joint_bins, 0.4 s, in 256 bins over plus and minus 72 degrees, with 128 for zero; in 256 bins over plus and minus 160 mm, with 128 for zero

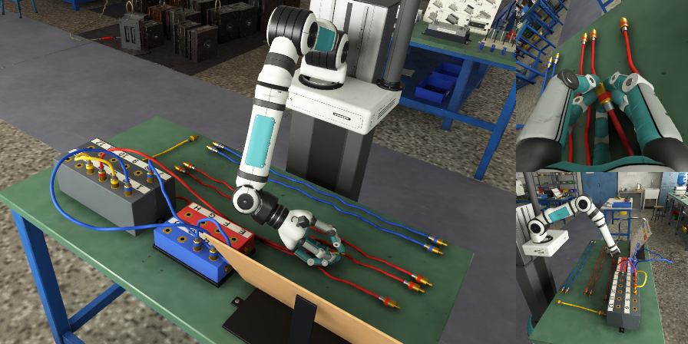R joints -10 61 96 76 72 24, 523 316 37, -24 89 -38, 10 -37 -93, 17, tips 0 -19 147, 15 -3 146, 11 12 145, -9 12 146, -14 -3 146. Torso joints 706. Base. Camera 1290 560 798, -70 -44 -57, -57 82 6

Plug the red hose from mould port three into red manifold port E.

122 117 135 119 105 138 4 128 124 130 134 126 132 131 133 132 124 133 132 123 126 132 128 128 128 128
